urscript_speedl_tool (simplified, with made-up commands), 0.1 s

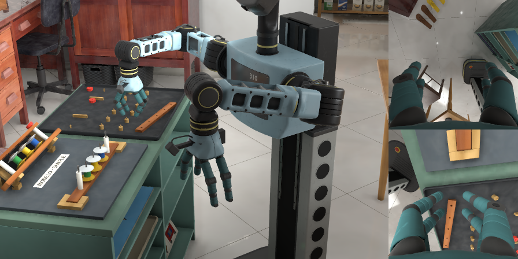R -243 838 1919, -1 100 -1, -95 -1 31, 34, tips 19 -25 131, 19 25 131, -19 25 131, -19 -25 131. L 8 671 1120, 0 100 0, -51 0 86, 112, tips 19 66 131, 19 -66 131, -19 -66 131, -19 66 131. Base. Camera 947, -1 43 90, 100 2 0

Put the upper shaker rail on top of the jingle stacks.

right: speedl(in_tool([-0.218, -0.008, 0.050, 0.00, 0.00, 0.08]), a=5)
right: rq_move(173)
right: set_thumb([0.000, 0.000, 0.000])
right: set_index([0.000, 0.000, 0.000])
right: set_middle([0.000, 0.000, 0.000])
right: set_ring([0.000, 0.000, 0.000])
left: speedl(in_tool([0.000, 0.000, 0.000, 0.00, 0.00, 0.00]), a=5)
left: rq_move(0)
left: set_thumb([0.000, 0.000, 0.000])
left: set_index([0.000, 0.000, 0.000])
left: set_middle([0.000, 0.000, 0.000])
left: set_ring([0.000, 0.000, 0.000])
set_base([0.000, 0.000, 0.00])
